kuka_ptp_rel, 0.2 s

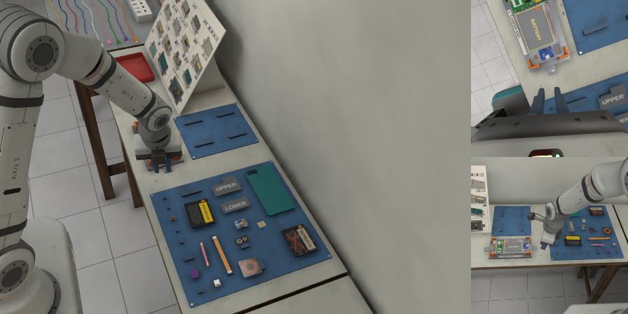R joints -33 22 124 14 26 -56, 428 268 55, 6 17 -98, 97 -22 2, 19. Torso joints 440. Camera 291 -598 965, 26 66 -71, 94 -35 2

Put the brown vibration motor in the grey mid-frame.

PTP_REL {A1 6.38, A2 -2.96, A3 5.77, A4 8.52, A5 -2.93, A6 -10.88}
